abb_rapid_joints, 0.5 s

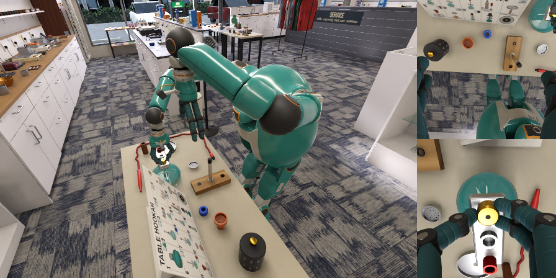R joints 109 36 -100 75 106 -69 56, 546 -57 195, 1 0 -100, 100 1 1, 17, tips 0 -18 145, 12 17 146, -12 16 146. L joints 113 59 -57 88 -71 116 -29, 463 170 493, -1 0 -100, 0 -100 0, 126, tips 0 75 145, 12 -74 147, -12 -74 147. Torso joints 462. Base. Camera 614 698 818, -30 -76 -58, -92 40 -4
T_ROB_R: MoveAbsJ [109.4,36.2,-99.9,75.1,106.5,-69.4,56.3], vmax, fine, tool0;
T_ROB_R: g_MoveTo 16.9;
T_ROB_R: Set_thumb [0.0,-17.7,144.6];
T_ROB_R: Set_index [11.5,16.6,146.4];
T_ROB_R: Set_middle [-11.5,16.2,146.1];
T_ROB_L: MoveAbsJ [113.1,58.9,-56.9,87.6,-71.3,115.7,-29.1], vmax, fine, tool0;
T_ROB_L: g_MoveTo 126.1;
T_ROB_L: Set_thumb [0.0,75.1,145.4];
T_ROB_L: Set_index [11.5,-74.0,146.6];
T_ROB_L: Set_middle [-11.5,-74.0,146.6];
Set_torso [462.2];
Set_base [0.0,0.0,0.0];

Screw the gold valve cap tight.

T_ROB_R: MoveAbsJ [112.2,35.3,-104.8,74.9,110.6,-66.5,121.6], vmax, fine, tool0;
T_ROB_R: g_MoveTo 2.3;
T_ROB_R: Set_thumb [0.0,0.8,136.4];
T_ROB_R: Set_index [11.5,-0.7,139.4];
T_ROB_R: Set_middle [-11.5,1.2,140.1];
T_ROB_L: MoveAbsJ [113.0,58.9,-56.9,87.6,-71.3,115.7,-29.1], vmax, fine, tool0;
Set_base [0.1,0.1,0.0];
